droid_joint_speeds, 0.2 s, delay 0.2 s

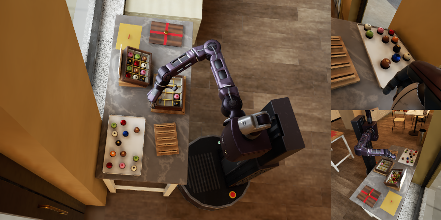R joints 82 92 -94 112 109 -46 -16, 390 -315 907, -13 21 -97, 86 50 -1, 21, tips 12 16 104, 13 63 105, 5 36 62, -8 34 55, -18 33 50. Torso joints 626. Base. Camera 610 319 2683, -14 -32 -94, -98 20 8

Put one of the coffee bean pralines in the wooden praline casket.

[0.43, -0.69, -0.40, -0.55, -0.12, 0.09, 0.41, 0.74, 0.000, 0.000, 0.000, 0.000, 0.000, 0.000, 0.000, 0.000, 0.000, 0.000, 0.000, 0.000, 0.000, 0.000, 0.000, -0.007, 0.000, 0.000, 0.00]
